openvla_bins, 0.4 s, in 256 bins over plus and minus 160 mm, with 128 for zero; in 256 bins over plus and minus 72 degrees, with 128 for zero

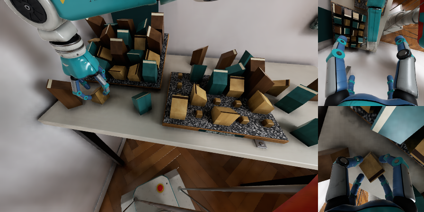R -212 -56 355, -6 58 81, 94 31 -15, 53, tips 0 -33 123, 33 0 123, 0 33 123, -33 0 122. L -157 -349 -11, 0 64 77, 76 50 -42, 126, tips 0 73 123, 73 0 123, 0 -73 123, -73 0 123. Base. Head -23 50. Camera 282, 0 -64 -77

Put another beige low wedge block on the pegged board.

128 138 139 128 128 128 107 128 128 128 128 128 128 128 128 128 128 128 128 128 128 128 128 128 128 255 128 128 128 128 128 128 128 128 128 128 128 128 128 128 128 128 128
